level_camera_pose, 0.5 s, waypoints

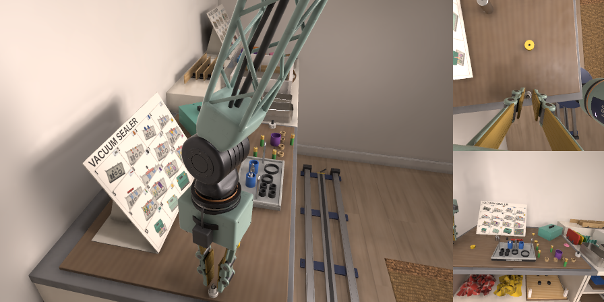R -10 611 418, 0 100 0, 89 0 -45, 22. Base. Camera 674, 1 55 84, 100 -2 0
R497653354500600500589500455022 B500500500

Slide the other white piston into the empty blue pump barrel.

R497653354500600500589500455000
